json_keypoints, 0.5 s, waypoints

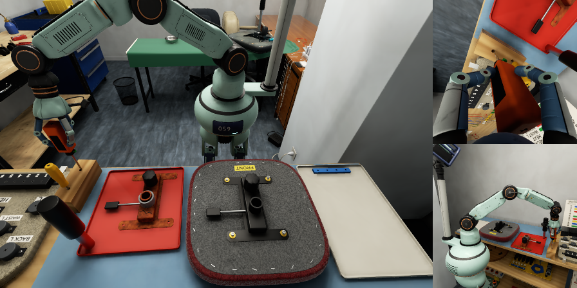R 352 -568 219, 27 -1 -96, 96 1 27, 40, tips 0 -26 145, 25 13 146, -27 14 146. Base. Camera 866 -80 679, -73 2 -68, 2 100 1
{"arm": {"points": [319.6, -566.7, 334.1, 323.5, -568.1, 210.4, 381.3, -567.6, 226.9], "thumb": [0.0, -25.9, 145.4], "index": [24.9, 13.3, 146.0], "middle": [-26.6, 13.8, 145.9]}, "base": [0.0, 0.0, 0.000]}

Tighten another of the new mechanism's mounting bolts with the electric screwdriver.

{"arm": {"points": [328.3, -461.7, 360.4, 339.3, -461.1, 238.8, 382.2, -453.7, 251.1], "thumb": [0.0, -2.2, 134.0], "index": [-7.1, -3.8, 126.3], "middle": [5.7, -3.0, 127.2]}, "base": [0.0, -0.1, 0.000]}
